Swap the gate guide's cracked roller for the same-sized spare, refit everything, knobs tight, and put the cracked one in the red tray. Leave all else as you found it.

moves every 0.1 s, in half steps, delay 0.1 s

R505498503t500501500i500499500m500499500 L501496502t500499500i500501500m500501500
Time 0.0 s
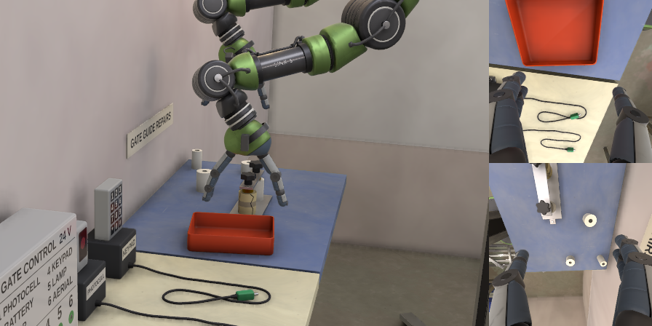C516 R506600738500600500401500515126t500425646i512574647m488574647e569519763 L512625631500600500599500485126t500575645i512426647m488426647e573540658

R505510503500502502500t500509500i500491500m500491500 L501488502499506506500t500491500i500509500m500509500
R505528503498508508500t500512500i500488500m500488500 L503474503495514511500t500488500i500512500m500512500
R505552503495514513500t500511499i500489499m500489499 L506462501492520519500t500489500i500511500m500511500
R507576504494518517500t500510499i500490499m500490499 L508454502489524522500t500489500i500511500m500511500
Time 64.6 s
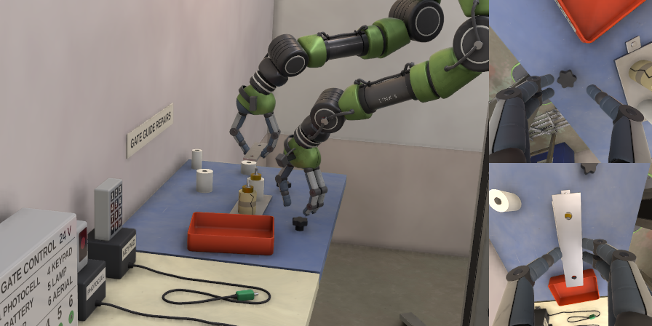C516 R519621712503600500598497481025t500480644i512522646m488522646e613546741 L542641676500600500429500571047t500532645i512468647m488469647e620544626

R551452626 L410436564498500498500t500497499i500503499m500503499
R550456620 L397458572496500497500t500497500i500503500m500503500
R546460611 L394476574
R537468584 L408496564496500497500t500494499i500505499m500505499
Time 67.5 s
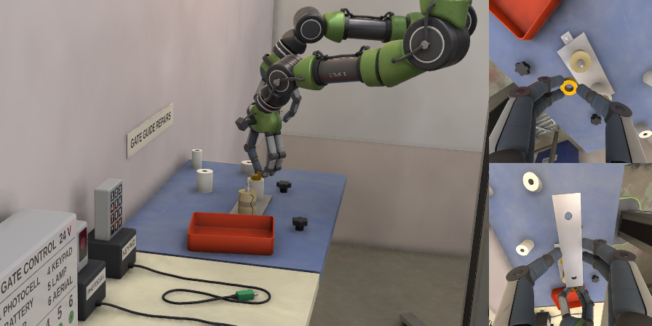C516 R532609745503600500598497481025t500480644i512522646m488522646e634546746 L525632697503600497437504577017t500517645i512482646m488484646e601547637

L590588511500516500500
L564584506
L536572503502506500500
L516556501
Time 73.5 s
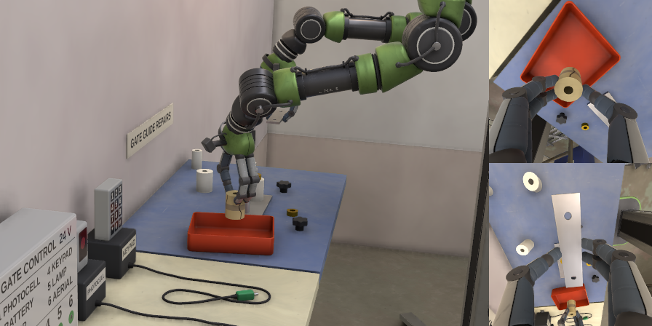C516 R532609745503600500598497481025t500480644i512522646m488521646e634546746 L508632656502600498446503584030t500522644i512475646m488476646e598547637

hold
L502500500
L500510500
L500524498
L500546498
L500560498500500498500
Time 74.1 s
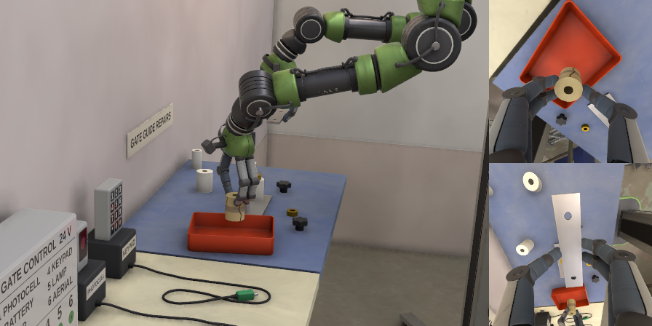C516 R532609745503600500598497481025t500480644i512522646m488521646e634546746 L507634656502600498446503584030t500522644i512475646m488476646e597547637

L500560500
L500546500t500478491i500522492m500520493
L502528498t500492498i500508498m500507498
L502512500t500501500i500499500m500499500
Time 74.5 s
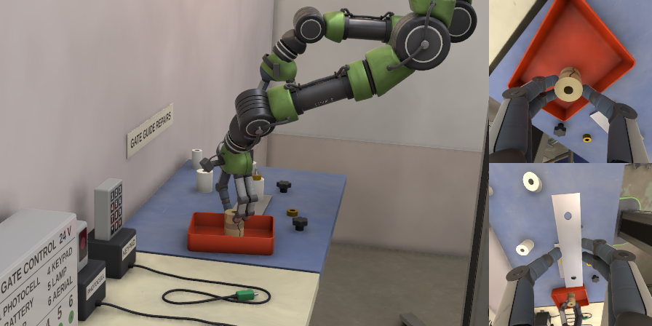C516 R532609745503600500598497481025t500480644i512522646m488521646e634546746 L507643656503600498446503584030t500523644i512475646m488476646e592546637

Rt500528488i500472487 Lt500502500i500498500m500498500
Lt500502500i500497500m500497500
Lt500503500i500496500m500496500
Rt500530486m500474488 Lt500511500i500490500m500490500
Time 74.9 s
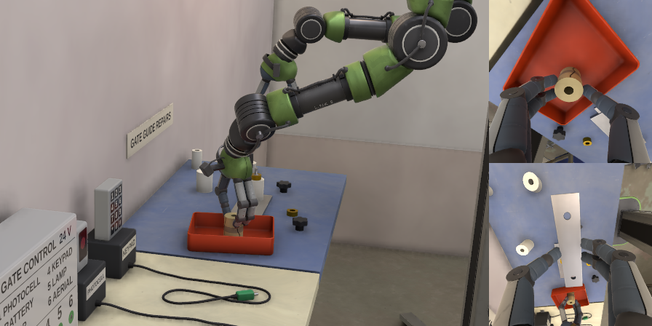C516 R532609745503600500598497481025t500479645i512521646m488521645e634546746 L507645656503600498446503584036t500526644i512472646m488474646e591546637

Lt500511501i500492500
Lt500508501i500495500m500494501
hold
L502490498
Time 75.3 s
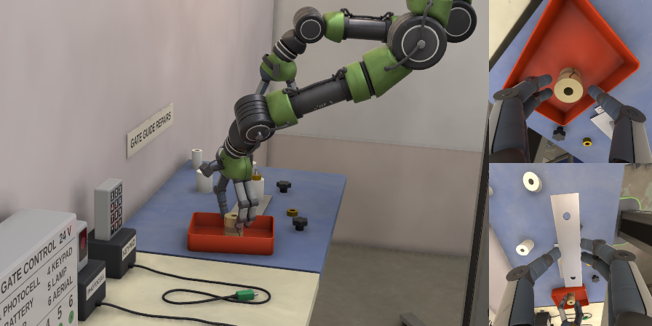C516 R532609745503600500598497481025t500479645i512521645m488520645e634546746 L507645656503600498446503584055t500536645i512464646m488465646e591546637

L502478498
L501458506
L498436520
L491428547t500501500i500498500m500499500
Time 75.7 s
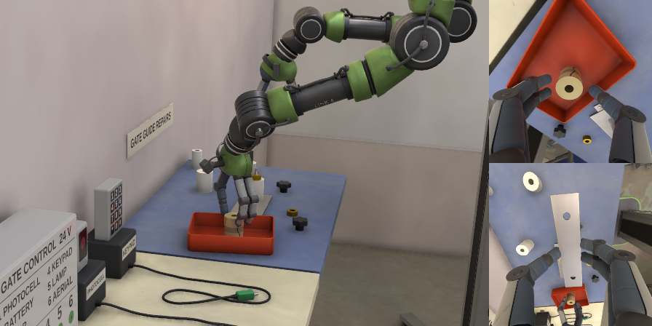C516 R532609745503600500598497481025t500479645i512521645m488520645e634546746 L507642656502600498446503584056t500537645i512464646m488464647e592546637

L483434580
Ri500474489 L477448610i500499500
L474458627t500501500
L470464635
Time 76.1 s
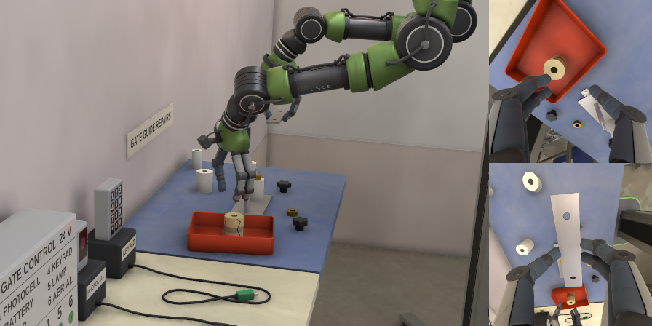C516 R532609745503600500598497481025t500479645i512521645m488520645e634546746 L505632666503600497446504584058t500538645i512463646m488463647e593547638

L472466637502500502500
L471466639
L471464639
L471464639
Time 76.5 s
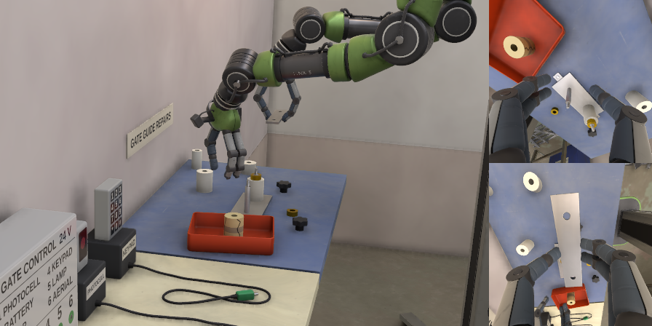C516 R532609745503600500598497481025t500479645i512521645m488520645e634546746 L500626688502600497446503584058t500538645i512463646m488463647e585545643

L472464637
L470466637
L470466637
L471466633
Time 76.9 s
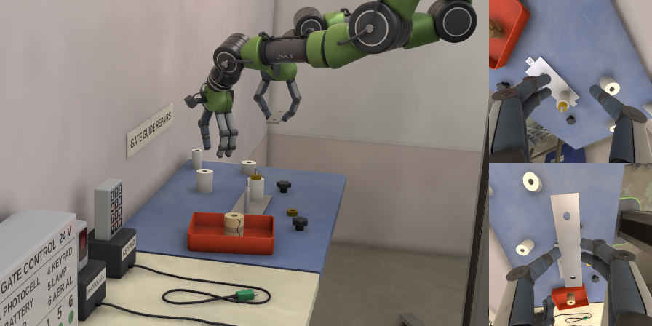C516 R532609745503600500598497481025t500479645i512521645m488520645e634546746 L495621711502600497446503584058t500538645i512463646m488463647e574541654

L474466627
L480472606
L485478579
L493486549
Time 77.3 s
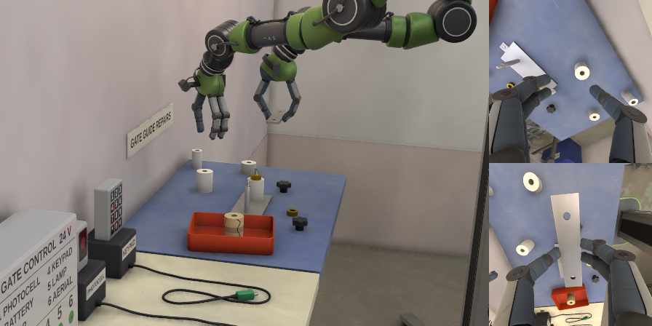C516 R532609745503600500598497481025t500479645i512521645m488520645e634546746 L490616732502600497446503584058t500538645i512463646m488463647e563533667

L497490524
hold
L500496498502500500500
hold
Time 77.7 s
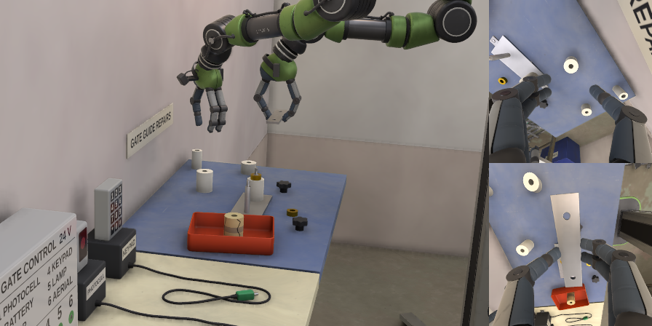C516 R532609745503600500598497481025t500479645i512521645m488520645e634546746 L489614739502600498446503584058t500538645i512463646m488463647e560529672

hold
L502500498
R502506498e498508500 L502508498e500508500
R502520498e498524500 L502522498e500522500
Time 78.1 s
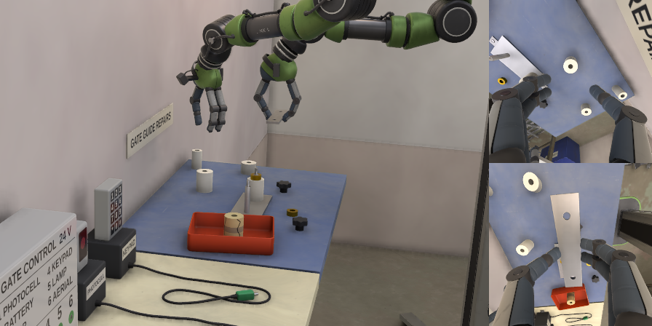C516 R532609745503600500598497481025t500479645i512521645m488520645e634546746 L488614739501600498446502584058t500538645i512463646m488463647e560530672

R502540498e498542500 L502540498e498540502
R502556498e498552500 L502556498e495550503
R500566498e498556500 L502566498e495552505
R500564498e498556500 L500566498e495552505
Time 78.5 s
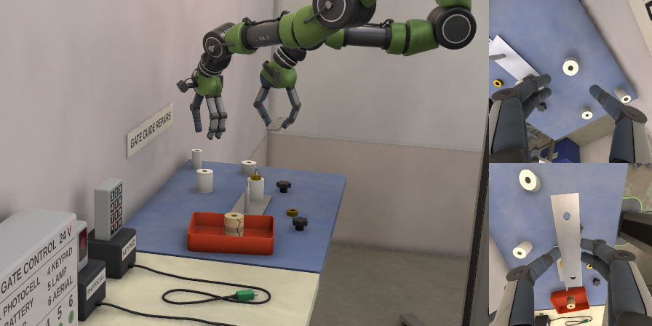C516 R532614745503600500598497481025t500479645i512521645m488520645e634551746 L489620739502600498446502584058t500538645i512463646m488463647e559535672

R500560498e498556500 L500562498e495552503
R502556498e498556500 L500554498e498554502
R502554498e498556500 L502552498e500556500
R502552498e498556500 L502552498e500556500
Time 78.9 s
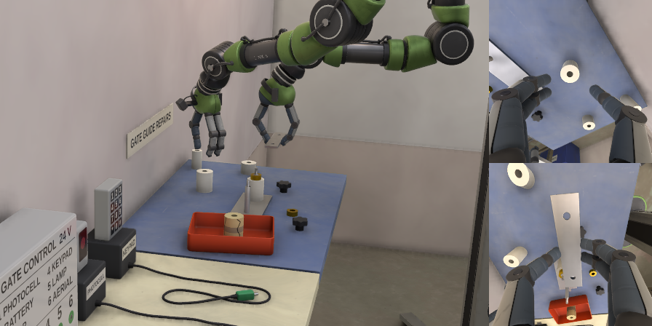C516 R532625745503600500598497481025t500479645i512521645m488520645e634561746 L488631739502600498446502584058t500538645i512463646m488463647e559543673

R502544498e500556500 L502546498e502558498
R500530498e500546500 L502532498e505550497
hold
R500502498
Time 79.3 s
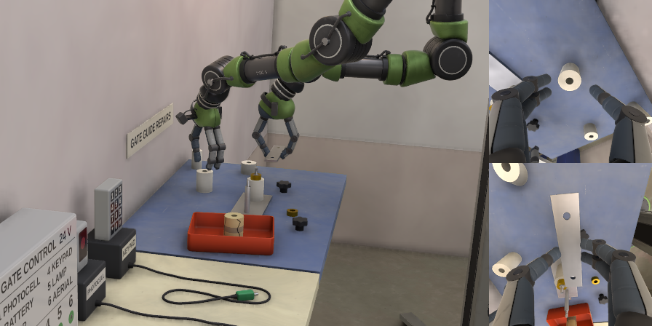C516 R532633745503600500598497481025t500479645i512521645m488520645e634570746 L488639739502600498446502584058t500538645i512463646m488463647e559553672

R502498498 L502498498
hold
Rt500531485i500475489m500475489
hold
L500500498
L500506498
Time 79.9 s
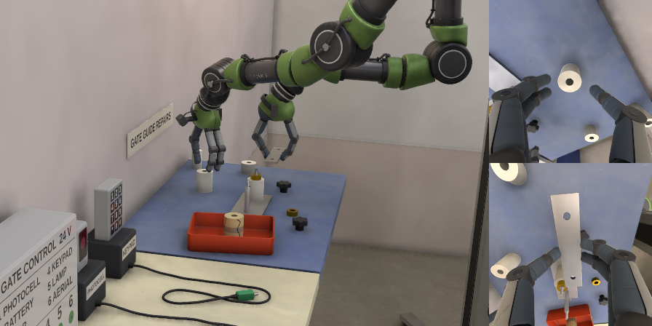C516 R532634745503600500598497481025t500479645i512521645m488521645e634571746 L488639739502600498446502584058t500538645i512463646m488463647e560555672

L501514496t500497500i500503500m500503500
L503526496t500492499i500506500m500506499
L503534496t500497500i500503500m500503500
L503532496t500490498i500508499m500508499
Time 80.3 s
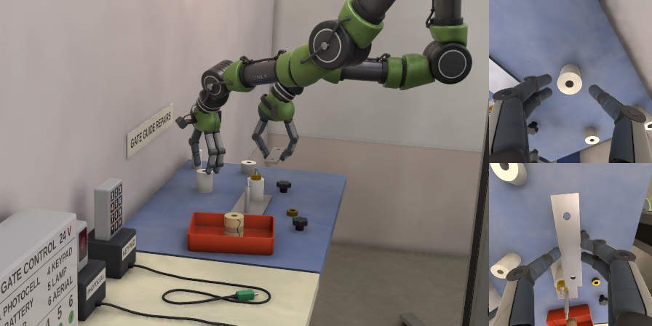C516 R532634745503600500598497481025t500479645i512521645m488521645e634571746 L488641739502600498446502584053t500535645i512465646m488466647e559554673

L503526496t500497500i500504500m500504500
L500514498t500490501i500511500m500510500
L500508498t500494499i500505499m500505499
Lt500499500i500501500m500502500
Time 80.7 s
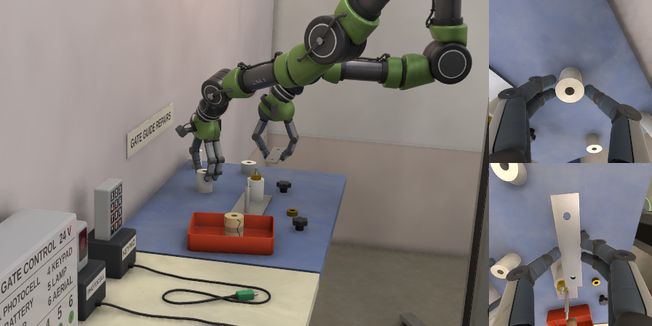C516 R532634745503600500598497481025t500479645i512521645m488521645e634571746 L488646738502600498446502584039t500528645i512472646m488472646e557552674

Lt500495499i500504499m500503499
Lt500482495i500514497m500513497
Lt500470487i500524492m500523492
Lt500468484i500527490m500526490
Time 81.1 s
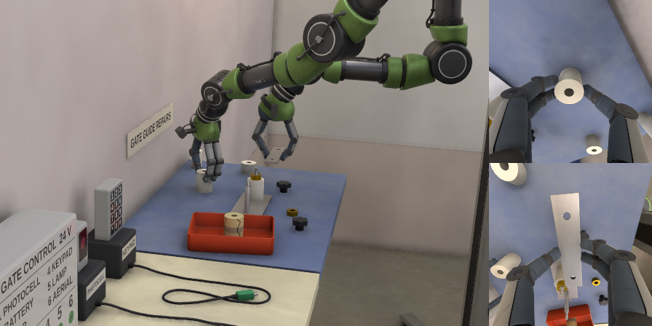C516 R532634745503600500598497481025t500479645i512521645m488521645e634571746 L488647738502600498446502584032t500524645i512474646m488475646e556551675

Li500527490m500526490
R502494498 L502494498t500470486
R502482498e498486500 L502484498e500486500
R502466498e498470500 L502466498i500528490e500470498
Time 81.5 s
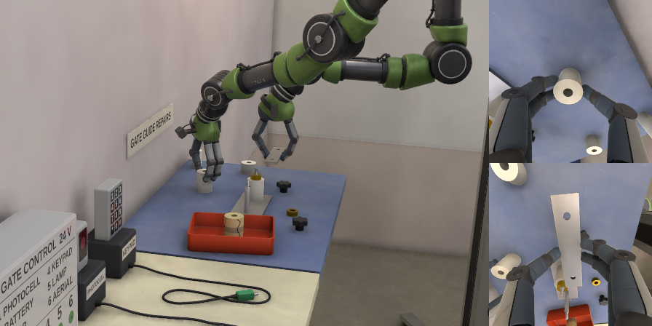C516 R532634745503600500598497481025t500479645i512521645m488521645e634571746 L488647738502600498446502584030t500522644i512475646m488476646e556551675

R500446498e498454500 L502446498e503458496
R500436498e498448500 L503434496e507454493
R502436498e498446500 L503436496e505452495
R502442498e498446500 L502440498e500448498
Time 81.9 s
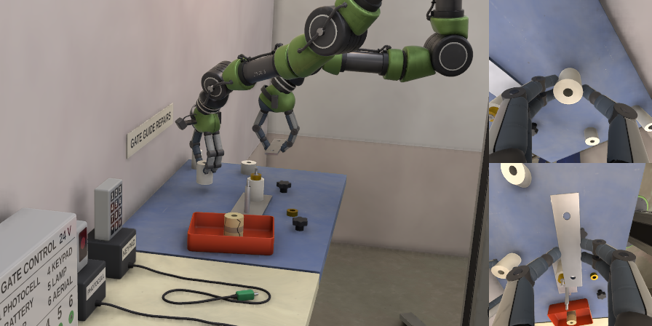C516 R532627745503600500598497481025t500479645i512521645m488521645e634565746 L488640738502600498446502584030t500522644i512475646m488476646e557546674

R502446498e498446500 L502446498e498444502
R500446498e498446500 L502446500e497444504
R500446498e498446500 L502446500e498444502
R500446498e498448500 L502446498e498444502
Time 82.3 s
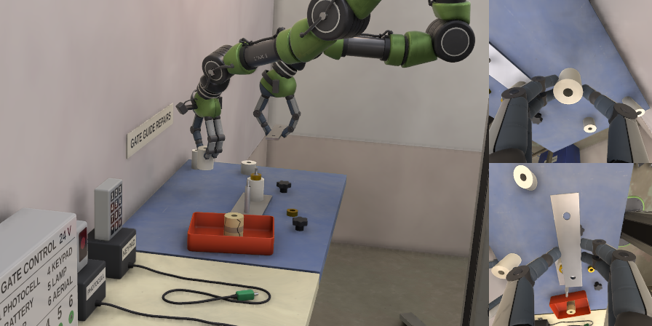C516 R532618745503600500598497481025t500479645i512521645m488521645e634557746 L488631738501600498446502584030t500522644i512475646m488476646e557538674

R502450498e498446500 L502450498e495442503
R502462498e498450500 L503460496e490440508
hold
hold
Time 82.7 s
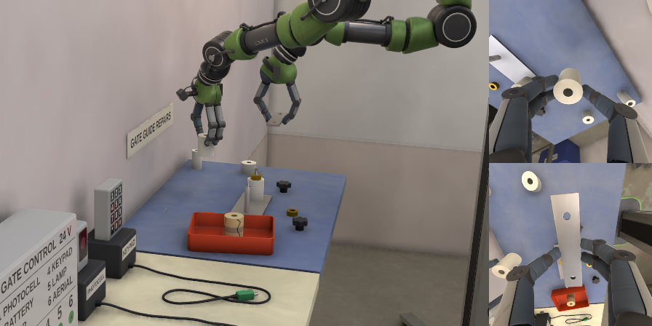C516 R532610745503600500598497481025t500479645i512521645m488521645e634548746 L488623738501600498446502584030t500522644i512475646m488476646e557529674

hold
hold
hold
L502496498
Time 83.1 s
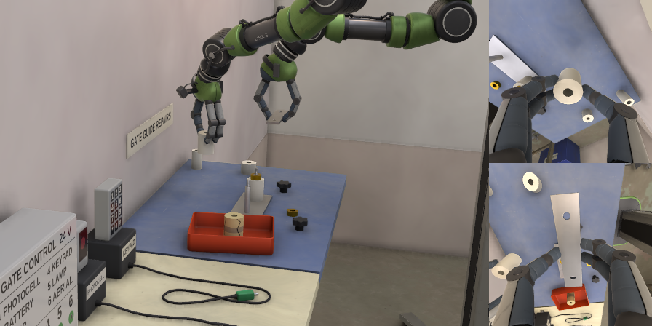C516 R532609745503600500598497481025t500479645i512521645m488521645e634546746 L488622738502600498446502584030t500522644i512475646m488476646e556526675

R502496498
L505496493
L512498482
L524498462
L538496440
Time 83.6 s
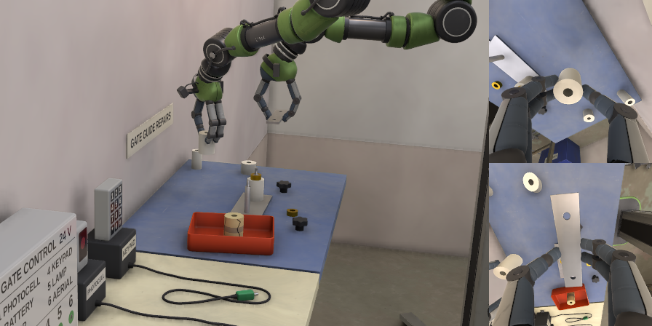C516 R532609745503600500598497481025t500479645i512521645m488521645e634546746 L489622737502600498446502584030t500522644i512475646m488476646e557528674

L553496416
Rt500532484i500475490 L561494402
L567496393
L568496389
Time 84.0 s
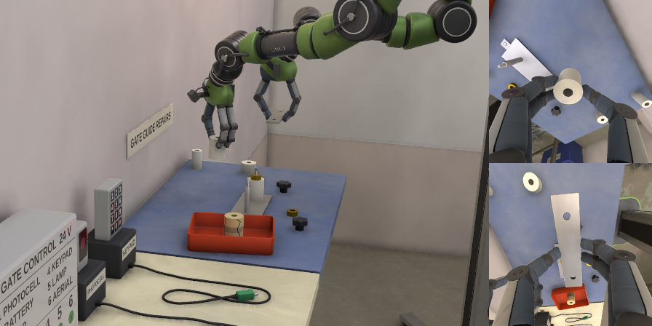C516 R532609745503600500598497481025t500479645i512521645m488521645e634546746 L497622724501600499446502584030t500522644i512475646m488476646e569538662

L570496389498500500500
L568496391
L562496400
L556498411
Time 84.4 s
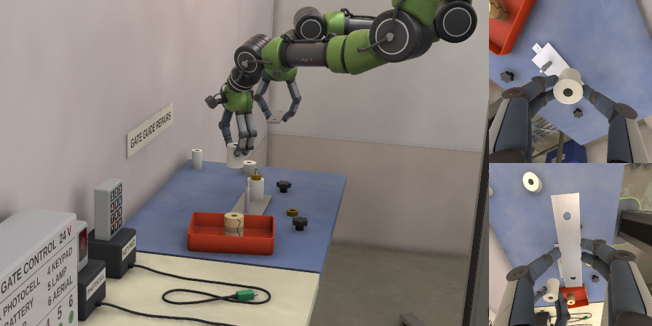C516 R532609745503600500598497481025t500479645i512521646m488521645e634546746 L508621706501600498446502584030t500522644i512475646m488476646e585545647

L541504435
L528512459t500471487i500528489m500527490
L514512480
hold
